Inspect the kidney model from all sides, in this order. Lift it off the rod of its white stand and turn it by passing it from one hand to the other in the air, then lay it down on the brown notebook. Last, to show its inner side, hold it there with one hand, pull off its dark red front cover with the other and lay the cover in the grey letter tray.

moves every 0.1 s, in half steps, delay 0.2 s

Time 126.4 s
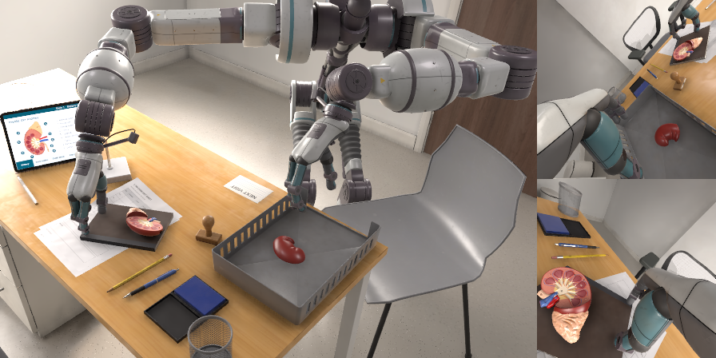C534 R399692486500600500479500402043t519515654i521602655m509554592e400622626 L533659470517597483573500569094t521499654i530385655m506384655e653607531

R559438495500498500500i501503500
R584464493502496500500
R598484490502496500500
R604494491500496500500
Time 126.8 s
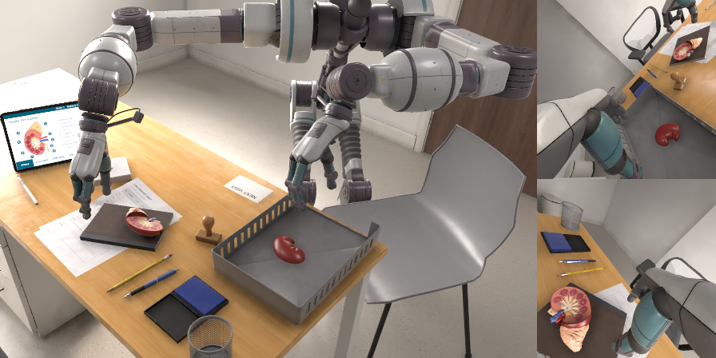C534 R410679486500600500480500402052t521508654i521608655m509554592e400621626 L533659471517597483573500569094t521499654i530385655m506384655e653606531

R604498493500496498500
R601504495500496498500
R602508493500496498500e505468464
R590524493500496500500e507476463
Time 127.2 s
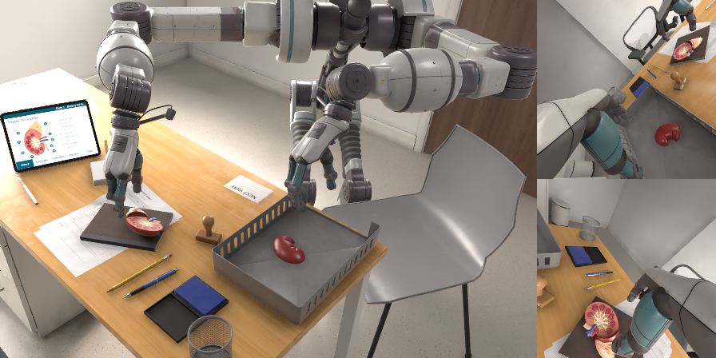C534 R429678485500600500482500402052t521508654i522608655m509554592e401614620 L533659471517597483573500569094t521499654i530385655m506384655e653606531

R567546494500496500500e509482465
R541558497e508484473
R522556499
R510538499
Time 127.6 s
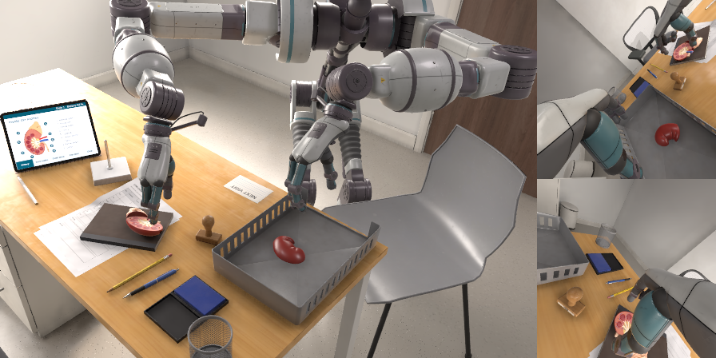C534 R446686484499600500485500401052t521508654i522608655m509554592e402609613 L533659470517597483573500569094t521499654i530385655m506384655e653607531

R504518501
hold
hold
R504510501
